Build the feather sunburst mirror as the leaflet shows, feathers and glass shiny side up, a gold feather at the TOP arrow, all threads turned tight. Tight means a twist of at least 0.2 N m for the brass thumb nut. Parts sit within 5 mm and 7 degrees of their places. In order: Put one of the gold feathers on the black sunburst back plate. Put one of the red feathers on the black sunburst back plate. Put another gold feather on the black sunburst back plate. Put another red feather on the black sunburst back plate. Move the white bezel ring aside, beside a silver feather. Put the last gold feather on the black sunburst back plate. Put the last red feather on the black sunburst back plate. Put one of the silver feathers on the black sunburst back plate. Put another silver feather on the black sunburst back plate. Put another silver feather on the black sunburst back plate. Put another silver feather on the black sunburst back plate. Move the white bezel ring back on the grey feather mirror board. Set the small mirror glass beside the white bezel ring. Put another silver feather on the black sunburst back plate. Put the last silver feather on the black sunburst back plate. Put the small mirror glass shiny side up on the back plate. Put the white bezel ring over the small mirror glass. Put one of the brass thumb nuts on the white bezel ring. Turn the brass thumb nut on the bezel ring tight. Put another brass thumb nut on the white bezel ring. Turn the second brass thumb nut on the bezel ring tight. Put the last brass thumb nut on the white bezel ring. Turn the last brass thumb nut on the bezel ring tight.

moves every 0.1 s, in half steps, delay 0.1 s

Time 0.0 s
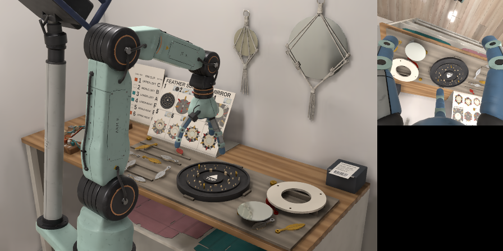C523 R509660587500600501434499575142t500418647i571541647m429541647e456570523

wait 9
Rt500501500i499500500m501500500
Rt500512500i490494500m510494500
hold
Rt500511499i491495499m509495499
Rt500507499i491495499m509495499
Rt500506500i490495500m510495500
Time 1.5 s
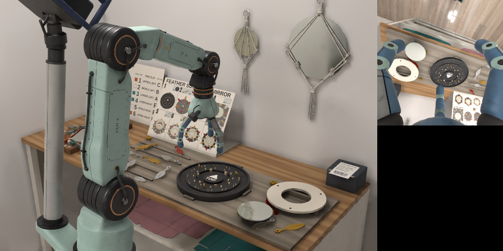C523 R509660587500600501434499575122t500431647i560534647m440534647e456570523

Rt500505500i490494500m510494500
Rt500506500i489494500m511494500
Rt500507500i490494500m510494500
Rt500508500i490494500m510494500
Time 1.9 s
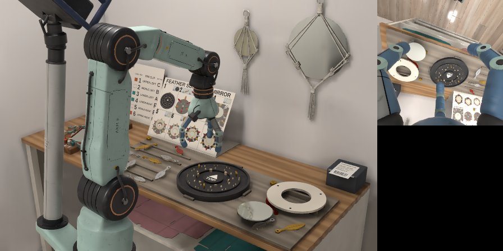C523 R509660587500600501434499575098t500439646i548528647m452528647e456570523

Rt500508500i490494497m510494497
Rt500508500i490494493m510494493
Rt500509500i490494490m510494490
Rt500510500i489494489m511494489
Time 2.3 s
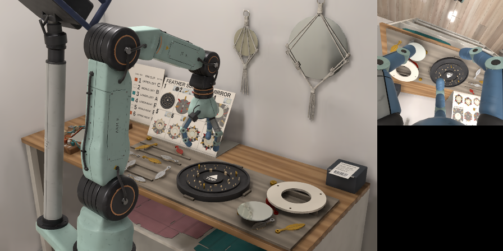C523 R509660587500600501434499575072t500448647i535520642m465520642e456570523

Rt500512494i490494492m510494492
Rt500512490i491494496m509494496
Rt500512487i492495498m508495498
Rt500511491i489494499m511494499
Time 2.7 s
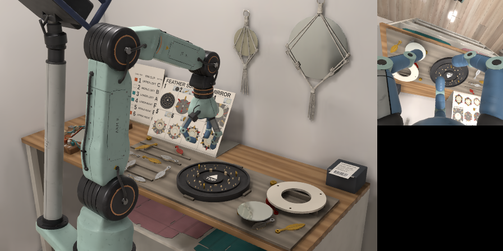C523 R509660587500600501434499575044t500463639i523513633m477513633e456570523

Rt500509495i489494500m511494500
Rt500507499i490495500m510495500
Rt500505500i496497500m504497500
Rt500504500i497498500m503498500
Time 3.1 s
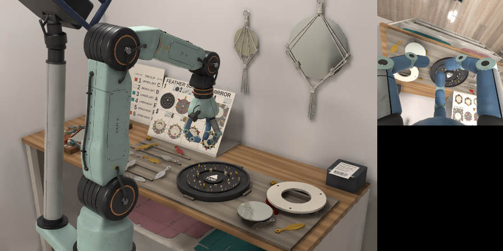C523 R509660587500600501434499575020t500474633i512507633m488507633e456570523

Rt500509500
Rt500504499i497498498m503498498
Rt500510495i488493491m512493491
Rt500505500i500501500m500501500
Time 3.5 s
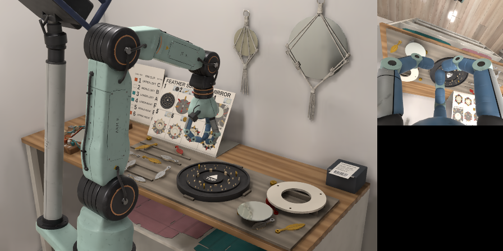C523 R509660587500600501434499575011t500481632i509505632m491505632e456570523

Ri502502502m498502502
Rt500502503
Rt500503499i496498498m504498498
Rt500509494i488493491m512493491
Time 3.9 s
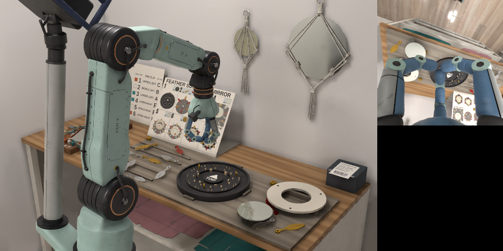C523 R509660587500600501434499575007t500487633i509506632m491506632e456570523

Rt500501500i501500501m499500501
Rt500499502m497503502
Ri504503502
hold
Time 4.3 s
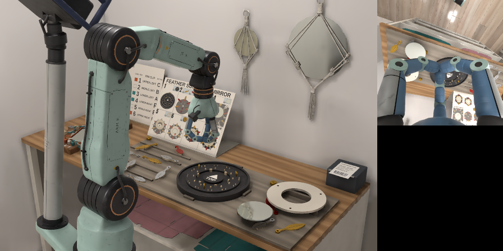C523 R509660587500600501434499575004t500489632i508505632m492505632e456570523

B504502504
B515507513
B529514525
B541520534
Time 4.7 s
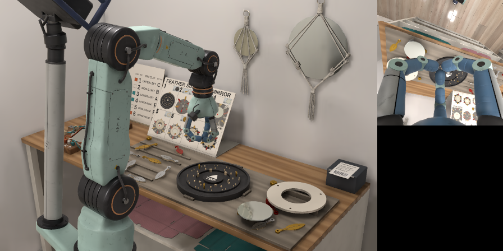C523 R509660592500600501432499574007t500489633i510506632m490506633e458570530

B548523540
B548524540
B542521536
B532516528
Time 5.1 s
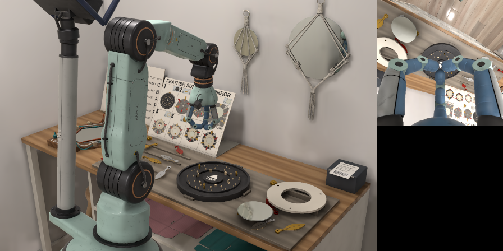C523 R509660620499600500424499565007t500489633i510506632m490506633e466570551

B517509516
hold
hold
hold
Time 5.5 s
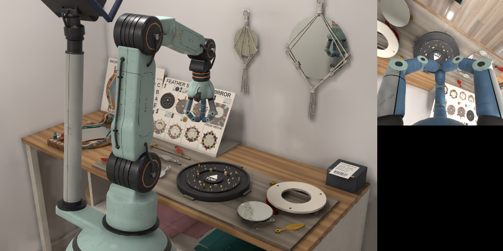C523 R507660629499600500422499562007t500489633i510506632m490506633e467570556

hold
hold
hold
hold
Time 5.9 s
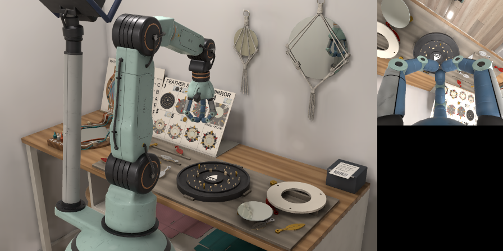C523 R507660629499600500422499562007t500489633i510506632m490506633e466570556

hold
hold
R490512518
R477526538
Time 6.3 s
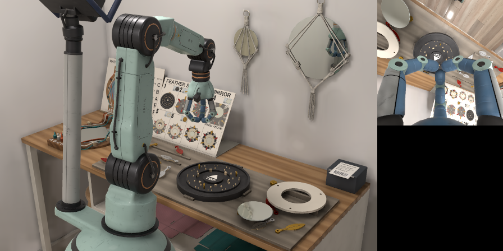C523 R507660629500600501422499562007t500489633i510506632m490506633e467571557

R466540559
R458550575500502500500
R452558584
R446562591
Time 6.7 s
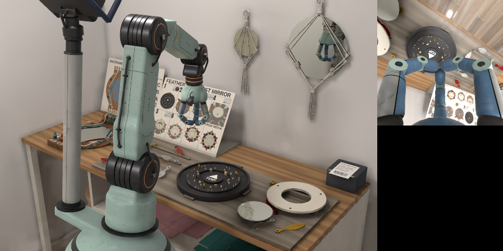C523 R499670643500600500422500563007t500489633i510506632m490506633e472573570

R447562593
R447562593502502500500
R447562593
R447562593
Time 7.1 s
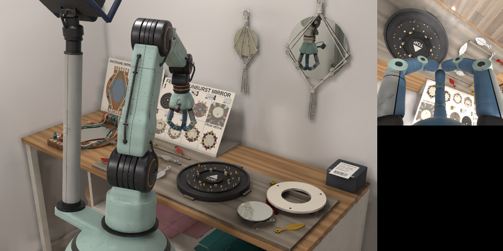C523 R487684663500600499423501563007t500489633i510506632m490506633e474581590

R446562591502502502500
R447564593
R449562592
R447562593
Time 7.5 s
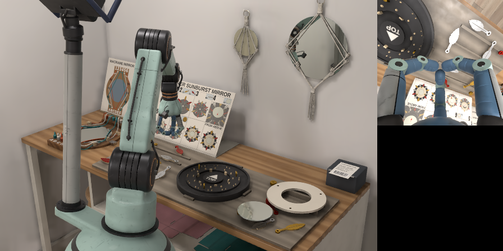C523 R475697683500600499423501564007t500489633i510506632m490506633e471594610

R447564593502502500500
R447564593
R449566592
R452570588502502500500
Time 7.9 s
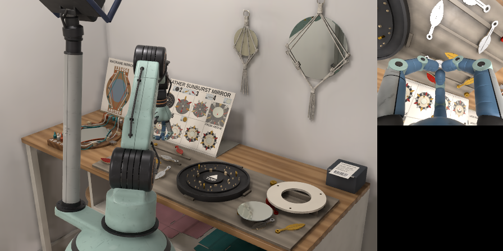C523 R463711703500600499424501565007t500489633i510506632m490506633e465614627

R463580566
R476586542
R489572522504500501500
R497552508
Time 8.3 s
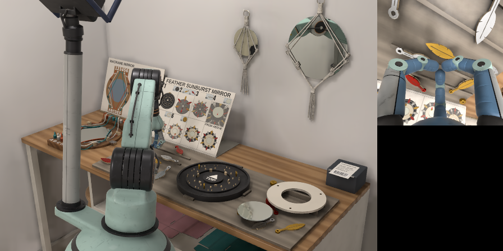C523 R456728715500600498424501565007t500489633i510506632m490506633e461633636

R502526502
hold
hold
hold
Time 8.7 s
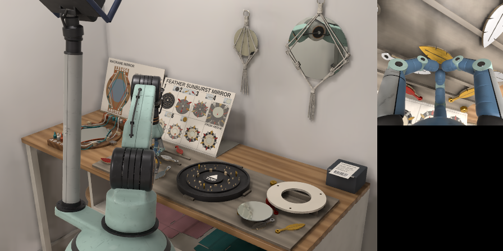C523 R456733716500600500424500566007t500489633i510506632m490506633e461634637

R499510496505498495500
R499520492511498490500
R499524492511498490500
R501526494507498493500
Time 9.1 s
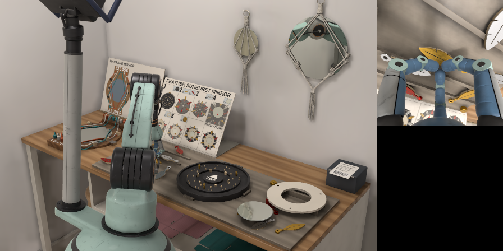C523 R456736715504600505424500565007t500489633i510506632m490506633e460631636

R502524498503498495500
R500520500
R500512500
hold
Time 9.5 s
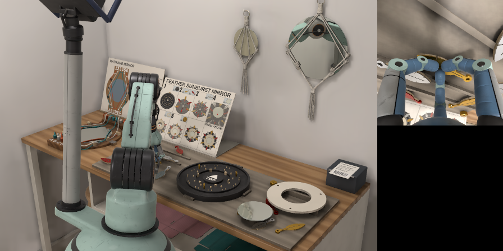C523 R456740715507599508423500564006t500489632i509505631m490506633e460632636

hold
R495506497i501500502
R487504492
R480504489i502501503
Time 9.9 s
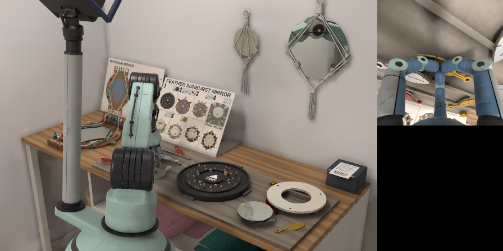C523 R455741714507599508423500564005t500489632i508505631m490506632e459632636

R480504487
R484504488i503502503
Rt500499501
Ri504502503
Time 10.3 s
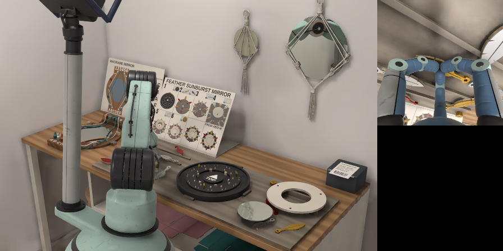C523 R452740712507599508423500564005t500489632i508505631m490506633e458630635

Rt500499502i504502504
Rt500498502i505502504
R500492498t500485502i517509503m490506500
R497478496t500475502i525514502m485509500
R495464497t500481500i519511499m486508500
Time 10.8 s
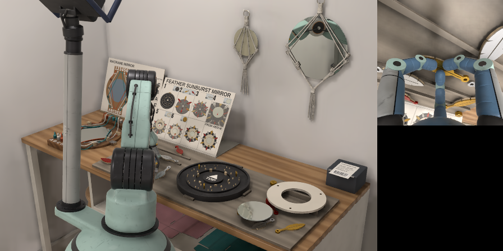C523 R451738712507599507423501564028t500476634i521512634m484510633e458628635

R495454497t500493499i506504498
R497452496t500502499i498499499
R497454496t500504499
R495454497t500502499
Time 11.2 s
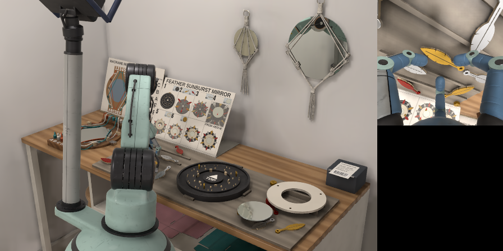C523 R451728711507599508423500564044t500470633i527515633m475514633e458621632

R495454497
R497454496
R500460498498496500500i499500500
R500468500498484500500
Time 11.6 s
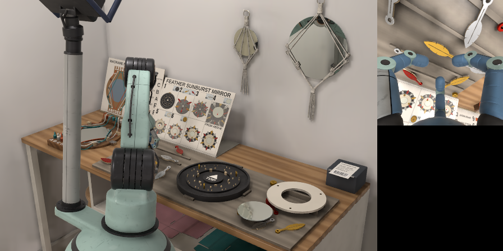C523 R450718710507600507422501563043t500471633i526515633m475515633e457616629

R500482502496468499500
R500490502494454499500
R501494504494444499500
R501496504492436501500
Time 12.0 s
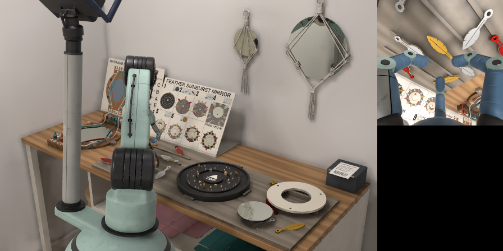C523 R450715711505600506406503534042t500471633i525515633m475515633e458616629

R501498506492436501500
R501500506494438501500
R501502504496436501500
R503502504494436501500
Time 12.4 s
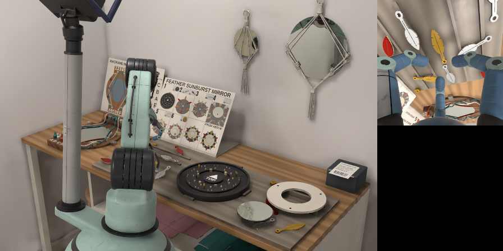C523 R450715712502600503401503485042t500471633i525515633m475515633e458618630

R503502504494436501500
R501510506496438503500
R501518506496442503500
R501542504496456503500
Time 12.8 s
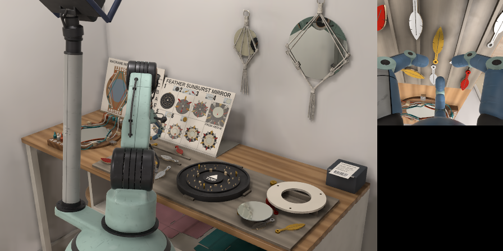C523 R450717713500600500419500442042t500471633i525515633m475515633e459622632

R500574502498480502500
R500584500
R500568500
R500538500502500500500
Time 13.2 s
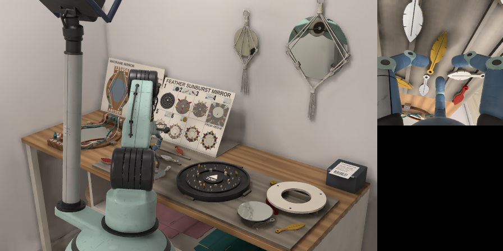C523 R450733713499600499424499435042t500471633i525515633m475515633e459631636

R500516498
hold
hold
hold
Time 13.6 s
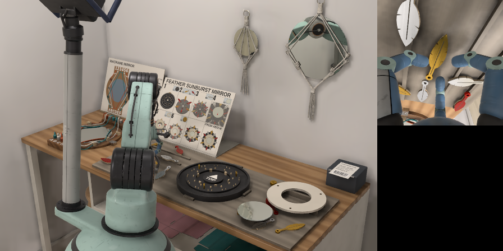C523 R450735713500600500424500435042t500471633i525515633m475515633e459631636

R500512502
R503526504500498498500
R502530502
R500526500
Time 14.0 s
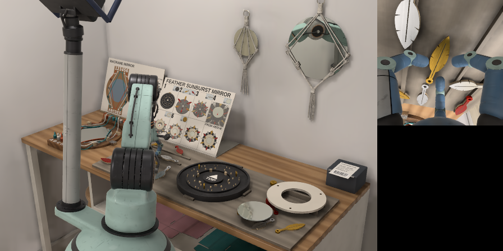C523 R451739713500600500425500434042t500471633i525515633m475515633e459635637

R500514500
R500506500
hold
hold
Rt500506500i496497500m504497500
